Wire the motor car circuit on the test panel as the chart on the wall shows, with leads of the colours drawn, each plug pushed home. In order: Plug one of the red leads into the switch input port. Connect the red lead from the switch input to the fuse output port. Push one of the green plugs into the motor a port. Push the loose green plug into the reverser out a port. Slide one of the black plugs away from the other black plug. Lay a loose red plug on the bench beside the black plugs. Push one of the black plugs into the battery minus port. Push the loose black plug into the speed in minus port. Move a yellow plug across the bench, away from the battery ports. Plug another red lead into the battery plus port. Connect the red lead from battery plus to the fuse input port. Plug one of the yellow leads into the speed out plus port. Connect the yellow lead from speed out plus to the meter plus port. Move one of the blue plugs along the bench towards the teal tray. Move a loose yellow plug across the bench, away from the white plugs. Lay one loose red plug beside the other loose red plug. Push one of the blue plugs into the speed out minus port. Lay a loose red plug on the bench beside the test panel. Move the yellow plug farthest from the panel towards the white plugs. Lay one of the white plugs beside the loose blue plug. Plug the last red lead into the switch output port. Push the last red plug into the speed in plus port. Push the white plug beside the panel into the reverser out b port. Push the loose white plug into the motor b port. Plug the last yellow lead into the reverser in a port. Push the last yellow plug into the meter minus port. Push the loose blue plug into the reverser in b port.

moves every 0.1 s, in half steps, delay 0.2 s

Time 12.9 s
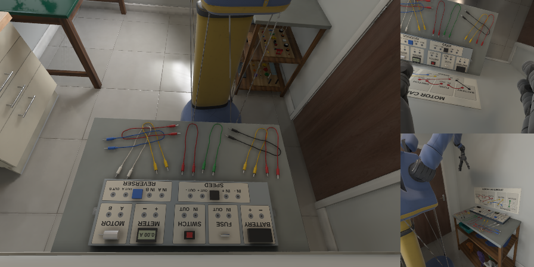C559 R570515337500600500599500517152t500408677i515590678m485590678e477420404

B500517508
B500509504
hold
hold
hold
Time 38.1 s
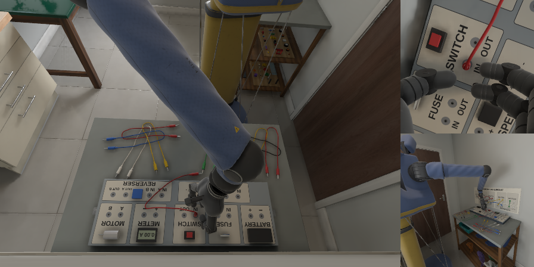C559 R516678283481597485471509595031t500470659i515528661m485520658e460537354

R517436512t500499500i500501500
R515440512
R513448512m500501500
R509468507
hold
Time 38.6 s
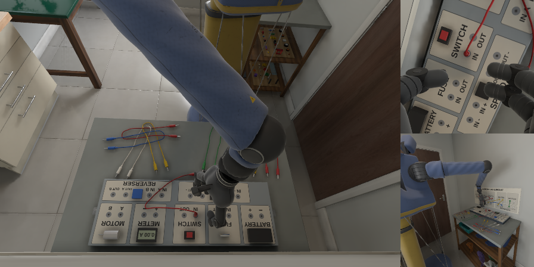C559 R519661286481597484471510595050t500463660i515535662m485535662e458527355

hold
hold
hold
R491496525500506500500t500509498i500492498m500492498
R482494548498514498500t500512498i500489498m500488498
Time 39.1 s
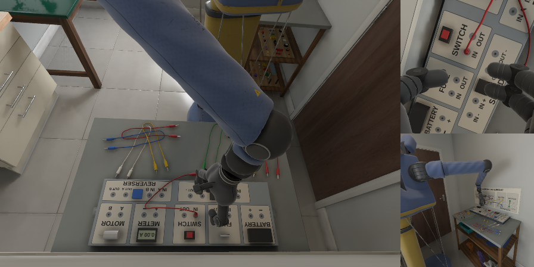C559 R520659286481597485471509595050t500463661i515535662m485535662e458526355

R477494555497528494500i500490499m500490499e455504522
R477494553495544491500e457506523
R479496550495552491500t500503500i500495500m500495500
R482498548495556491500
R484498544495556491500t500502500
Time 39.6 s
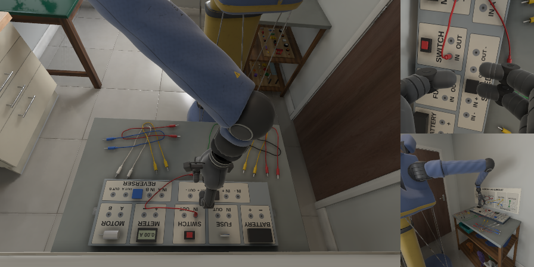C559 R515658297482597486492513599028t500474659i515524660m485524660e449526360

R482500544497556492500t500499500m500499500
R484502544497556492500t500502498i500496499m500497499
R484508542497558492500t500501499i500499499m500499499
R487516539497558492500t500504499i500497499m500497499e474516517
R485522536497558494500t500501501i500501501m500501501
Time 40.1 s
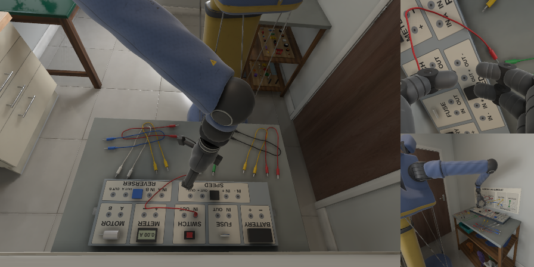C559 R510659309484598491545515588022t500476658i515520660m485520660e438530366

R490530531497556494500
R493538523497556494500
R494544517499556496500i500501500
R496546514499552496500e500530502
R498550512499542496500
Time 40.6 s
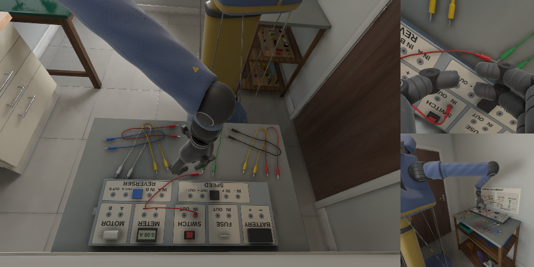C559 R506668318488599496588513545019t500478658i515520660m485520660e432537371

R499552510498530498500
R499550510498516500500
R501544506
R501526504
hold
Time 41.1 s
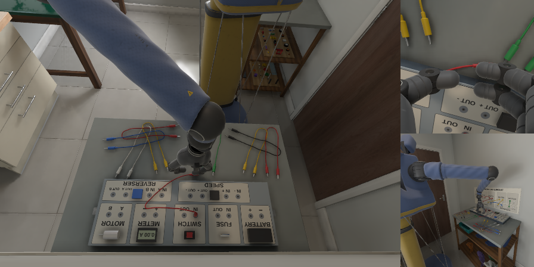C559 R505682320489599499598511517019t500478659i515520660m485520660e433545371

hold
hold
hold
R502502502
R502506502
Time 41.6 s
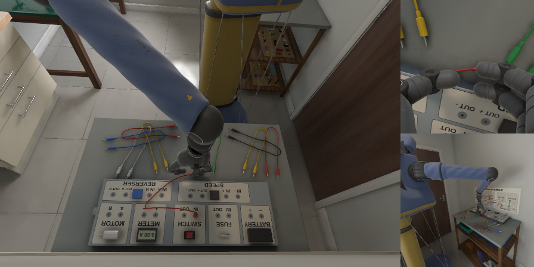C559 R505685321489599499598511517020t500478659i515520660m485520660e434547371

R502508502
R502508500
R500508502
R500506502
R502508502
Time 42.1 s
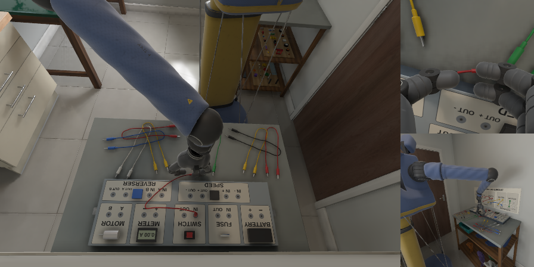C559 R506688320489599499598511517020t500478659i515520660m485520660e434549370

R502508502
R501508504
R501508504
R502508502
R502508500
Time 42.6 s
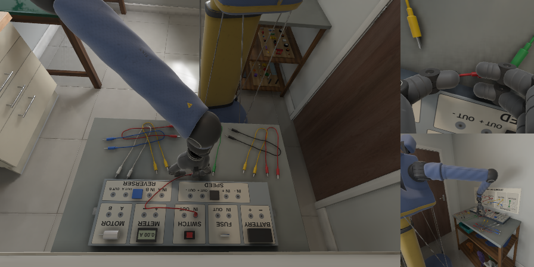C559 R505691321489599499598511517020t500478659i515520660m485520660e435550370

R502508502
R502506502
R502506502e504500497
R502508502
R502508500
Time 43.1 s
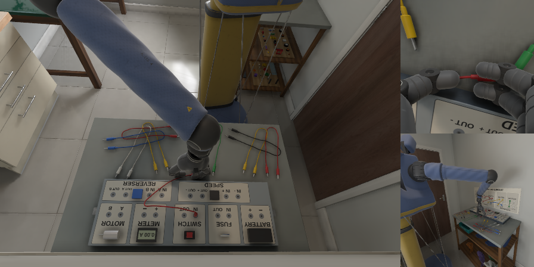C559 R505694321489599499598511517020t500478659i515520660m485520660e435552370

R502508502
R502506502
R502506502
R500496502
R500494502i500501501m500502501
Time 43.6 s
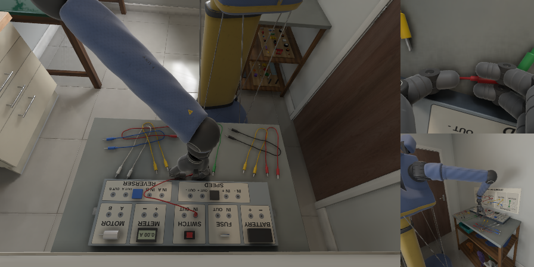C559 R506697320489599499598511517019t500478659i515520660m485520660e436552369

hold
Ri500501500
hold
hold
hold
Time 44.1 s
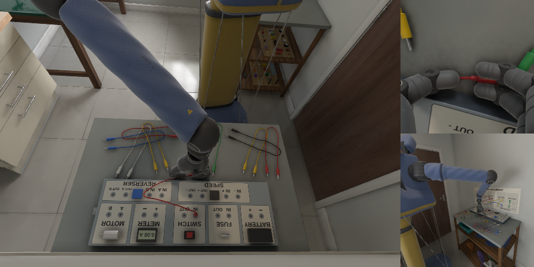C559 R505696320489599499598511517020t500478658i515520660m485520660e436552369

hold
hold
R501496508500496502500
R500496514500490502500i500501501
R495498520500484502500
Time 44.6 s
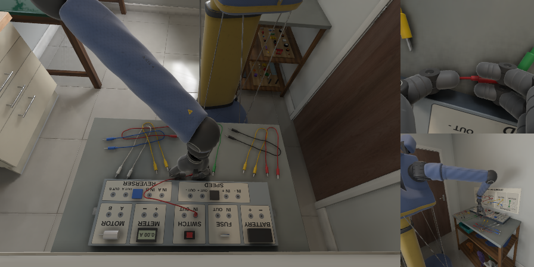C559 R505696320489599499598511518020t500478658i515521660m485521660e436552369

R491498525500478500500
R488498529500474500500
R486498528498474500500t500499501
R486496528500474500500i500499500
R488496527500476500500
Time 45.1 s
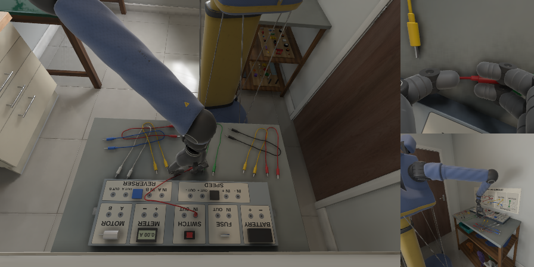C559 R503696326489599496593512536020t500478658i515521661m485521660e433551372

R494492517500486500500
R499488508
R504476502t500500499e498488500
R502466502e494478501
R502448500
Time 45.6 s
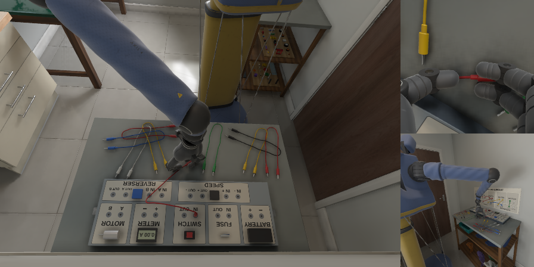C559 R501695330490599494587512549021t500477659i515520660m485521660e428550375

R502434500
R502426502
R502426502
R502452502
hold
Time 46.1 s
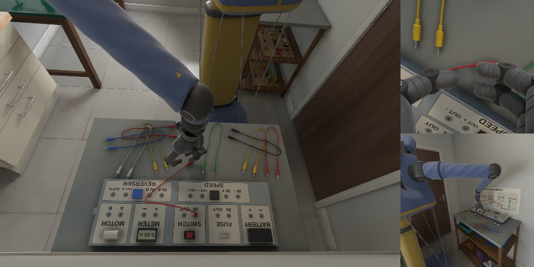C559 R501679330490599494587512548021t500478658i515520660m485521660e425542377

hold
hold
hold
hold
hold
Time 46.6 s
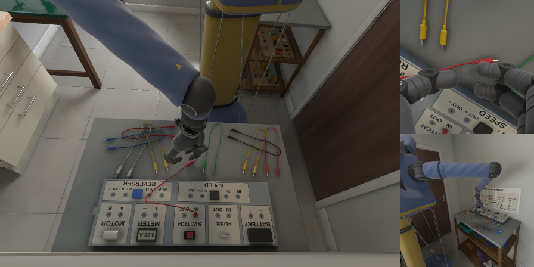C559 R501675330490599494587512548021t500478658i515520660m485521660e424540378

R502496502
hold
hold
hold
hold
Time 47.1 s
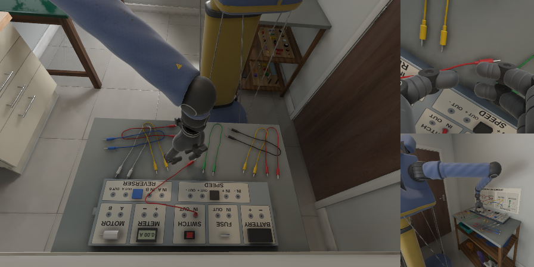C559 R501675330490599495587512548021t500478658i515520660m485521660e424540378

hold
hold
hold
hold
hold
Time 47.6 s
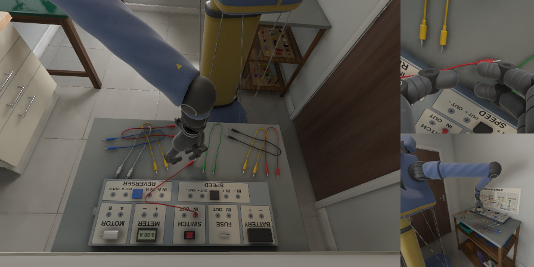C559 R501675330489599495587512548021t500478658i515520660m485521660e424540378

hold
hold
hold
hold
R502498502500498500500
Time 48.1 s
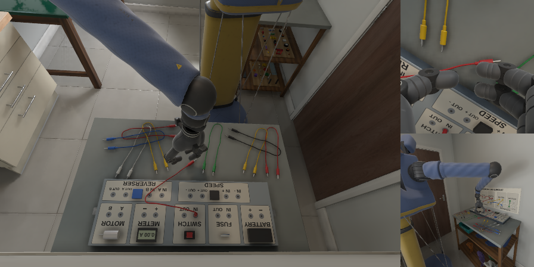C559 R501675330489599495587512548021t500478658i515520660m485521660e424540378

R504506502502488496500
R503516504507476491500
R503518504510464485500e486506514
R503514504510454481500e482502518
R504512502511448479500e479504520
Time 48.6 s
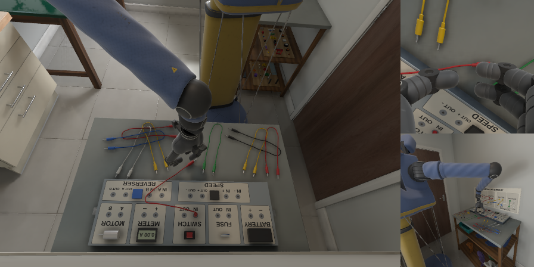C559 R501678331494600497580506560021t500478658i515520660m485521660e423541379

R502514502509444477500e482504518
R500514502507444475500
R502514502506444472500
R502514502502446472500
R500514500500450472500
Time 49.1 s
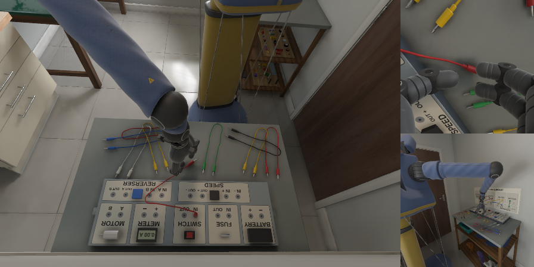C559 R502683331514599509539487591021t500477658i515520660m485521660e419541383

R500512502499456474500
R500514502497462477500
R500518502496472483500
R500520502498482488500
R500512502499490494500
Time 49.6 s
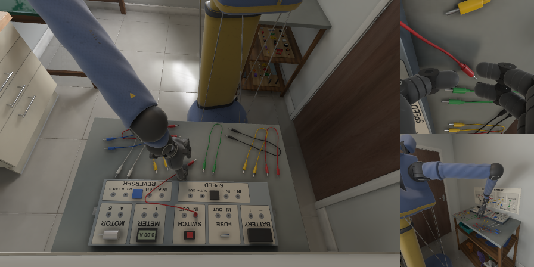C559 R502687331530594518494483598021t500478658i515520660m485521660e417544385

Re507498493
hold
hold
R504498502
R506498503
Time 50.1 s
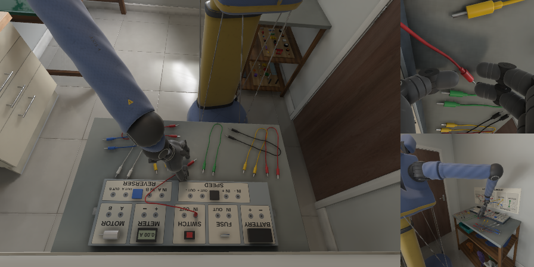C559 R502690331533592520486484598021t500477658i515520660m485521660e418545384

R510500503
R512502504
R511502506
R511502506
R511502506
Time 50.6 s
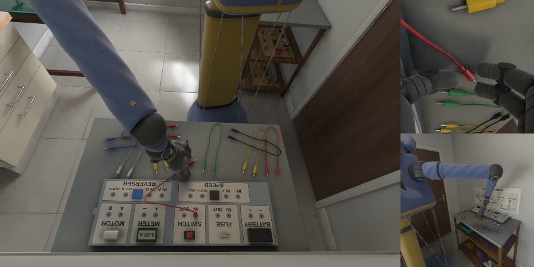C559 R504691331533592520487484598021t500477658i515520660m485521660e418545383

R512502504
R512502504
R509502505
R509502505
R512502504
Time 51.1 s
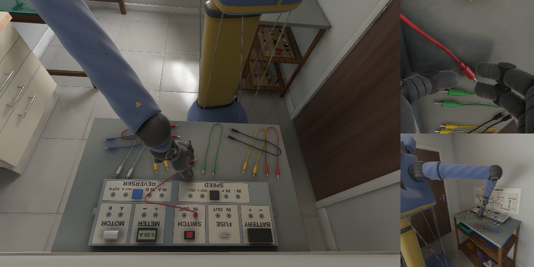C559 R507692332533592520487484598021t500477658i515520660m485521660e420547382

R512502504
R510502503
R507504505
R505508505
R506508503
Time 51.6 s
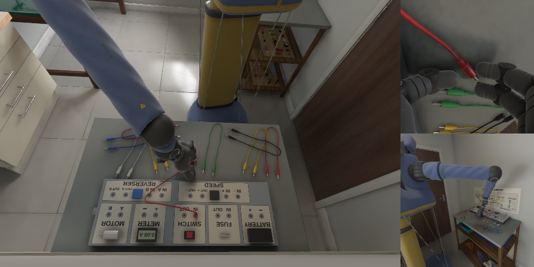C559 R509694333533592520487484598021t500477658i515520660m485521660e421548381

R506506503
R502496502
hold
hold
hold
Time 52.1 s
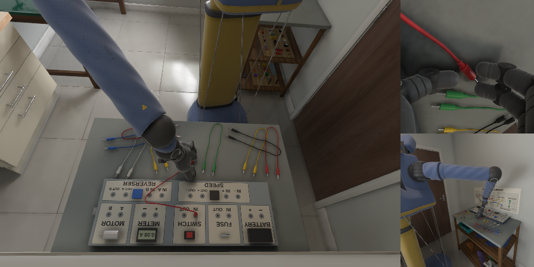C559 R510695333533592519487484598021t500478658i515520660m485521660e421549381

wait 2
Rt500502501i500498500m500498500
Rt500505501i500495500m500495500
R502498502t500505500i500495500
Rt500504500i500494500m500495500
Rt500504500i500494500m500495500
Ri500495500m500495500
